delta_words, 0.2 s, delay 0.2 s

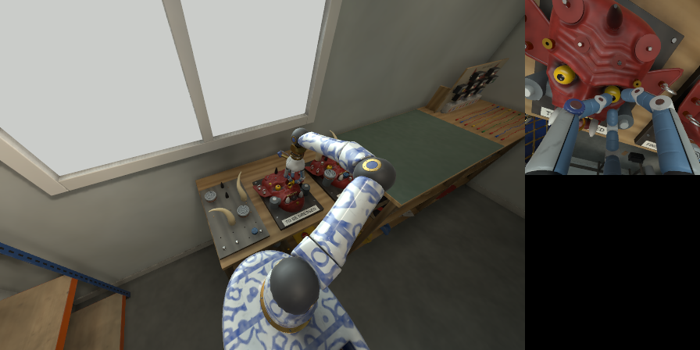R 154 660 605, 0 100 0, 93 0 36, 21, tips 0 -9 146, 20 11 146, -20 11 147. Base. Camera 1612, 0 72 69, 100 0 0

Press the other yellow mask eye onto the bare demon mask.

R down 12 close 13t500508497i491495496m509495496
